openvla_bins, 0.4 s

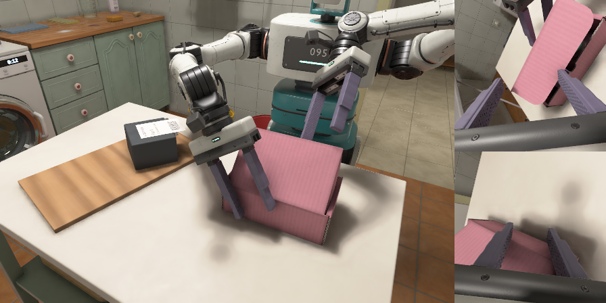R 52 108 606, 41 91 10, -81 31 49, 60. L 191 -42 630, -36 90 -27, -30 16 94, 95. Base. Camera 469, 2 -85 -53

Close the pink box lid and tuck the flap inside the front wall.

128 128 128 128 128 128 119 122 149 126 167 138 113 190 128 128 128
